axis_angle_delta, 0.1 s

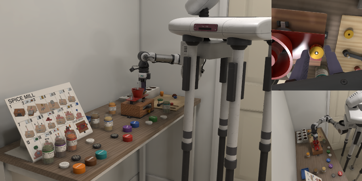R 615 38 138, 0 0 -100, 64 -77 0, 32. Base. Camera -942 1361 620, 76 -61 -23, -63 -78 0

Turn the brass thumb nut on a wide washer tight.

position: 0.0 0.0 0.0; rotation: 0.00 0.00 1.00 12.0; gripper: 0.0
